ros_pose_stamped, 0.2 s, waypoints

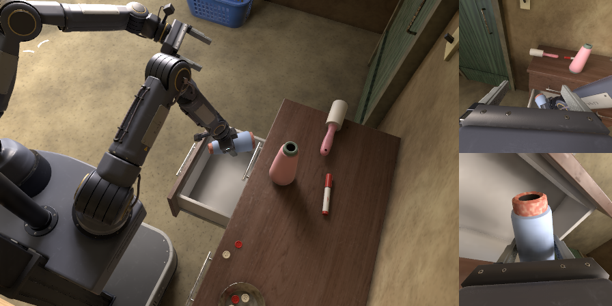R 538 -346 725, 28 -21 -93, 79 60 10, 67. L 599 -208 1091, 16 -90 -41, -98 -18 0, 110. Camera -133 -592 1879, 47 18 -86, 39 -92 3
right_pose: {position: {x: 0.5378, y: -0.3461, z: 0.7247}, orientation: {x: 0.445, y: 0.877, z: -0.032, w: 0.178}}
right_gripper: {position: 0.0666}
left_pose: {position: {x: 0.5993, y: -0.2082, z: 1.0907}, orientation: {x: 0.646, y: -0.538, z: 0.416, w: 0.347}}
left_gripper: {position: 0.1100}

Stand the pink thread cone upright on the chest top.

right_pose: {position: {x: 0.5375, y: -0.3487, z: 0.7175}, orientation: {x: 0.439, y: 0.880, z: -0.034, w: 0.180}}
right_gripper: {position: 0.0572}
left_pose: {position: {x: 0.5995, y: -0.2080, z: 1.0901}, orientation: {x: 0.646, y: -0.538, z: 0.416, w: 0.347}}
